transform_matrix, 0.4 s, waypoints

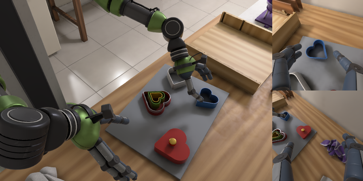R 583 -190 230, 62 34 -70, 57 -82 11, 126, tips 0 -75 146, 12 74 147, -12 74 147. L 664 208 86, 69 15 -71, 12 -99 -9, 85, tips 0 52 145, 12 -51 147, -12 -51 147. Camera 721 -383 709, -32 56 -77, 86 50 0
right matrix: 0.536 0.569 0.624 0.583 0.466 -0.815 0.344 -0.190 0.704 0.106 -0.702 0.230; gripper: 0.126; thumb: 0.000 -0.075 0.146; index: 0.012 0.074 0.147; middle: -0.012 0.074 0.147
left matrix: 0.715 0.122 0.688 0.664 0.023 -0.988 0.152 0.208 0.699 -0.092 -0.709 0.086; gripper: 0.085; thumb: 0.000 0.052 0.145; index: 0.012 -0.051 0.147; middle: -0.012 -0.051 0.147

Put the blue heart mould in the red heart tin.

right matrix: 0.535 0.569 0.624 0.583 0.465 -0.815 0.345 -0.190 0.705 0.106 -0.702 0.230
left matrix: 0.703 0.251 0.665 0.682 0.121 -0.964 0.235 0.221 0.700 -0.085 -0.709 0.078; gripper: 0.086
